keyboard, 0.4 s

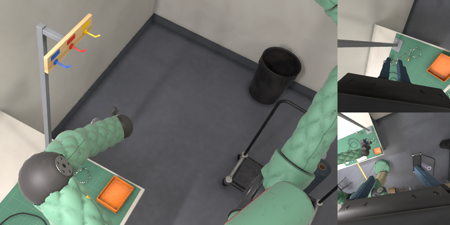R 268 697 1008, 0 100 0, 51 0 86, 110. L -45 1333 853, -52 82 26, 77 57 -27, 18. Camera 2378, 15 79 60, 98 -19 0

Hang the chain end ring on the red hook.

L> a4 r95 s17 i11 q7 j9 x9
